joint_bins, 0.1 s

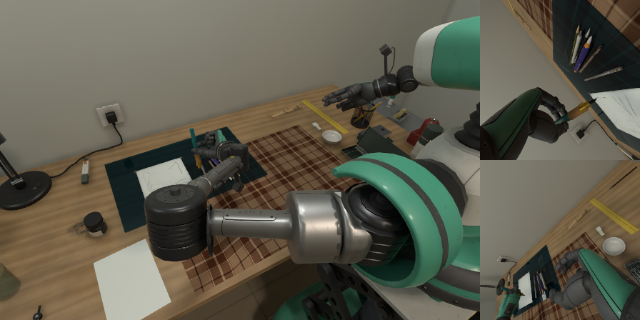R joints 113 81 -109 130 77 -29 122, 491 -131 268, 19 94 -29, 78 -33 -54, 38, tips 15 20 124, 24 73 125, 6 73 125, -10 40 66, -21 39 59. L joints 97 64 -113 114 0 -53 9, 605 303 149, 70 66 -27, -61 75 27, 8, tips 16 -35 124, 25 -57 125, 7 -57 125, -10 -43 56, -22 -42 51. Torso joints 224. Base. Camera -58 508 738, 64 -35 -68, -47 -88 1

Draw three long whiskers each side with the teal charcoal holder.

128 127 128 128 128 128 128 100 128 128 128 128 128 128 128 128 128 128 128 128 128 128 128 126 126 136 134 136 126 145 0 128 128 128 128 128 128 128 128 128 128 128 128 128 128 128 128 128 128 128
